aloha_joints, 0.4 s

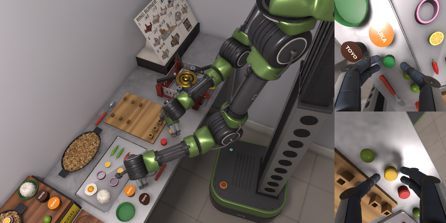R joints -54 29 49 -37 -85 -76, 440 178 878, -4 4 -100, -72 70 5, 43, tips 0 -31 145, 12 30 147, -12 30 146. L joints 37 13 74 37 -83 94, 494 463 891, -3 4 -100, 71 -70 -5, 43, tips 0 31 145, 12 -30 147, -12 -30 147. Torso joints 786. Base. Camera 134 847 2011, 26 -54 -80, -95 -31 -9
[0.652, 0.231, 1.296, 0.649, -1.443, 1.648, 0.34, 0.000, 0.031, 0.145, 0.012, -0.030, 0.147, -0.012, -0.030, 0.147, -0.945, 0.502, 0.848, -0.640, -1.478, -1.319, 0.34, 0.000, -0.031, 0.145, 0.012, 0.030, 0.147, -0.012, 0.030, 0.146, 0.786, 0.000, 0.000, 0.000]

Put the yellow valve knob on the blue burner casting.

[0.652, 0.231, 1.296, 0.649, -1.443, 1.648, 0.34, 0.000, 0.031, 0.146, 0.012, -0.029, 0.146, -0.012, -0.030, 0.147, -0.947, 0.513, 0.808, -0.641, -1.455, -1.301, 0.24, 0.000, -0.024, 0.145, 0.012, 0.022, 0.147, -0.012, 0.023, 0.146, 0.786, 0.000, 0.000, 0.000]
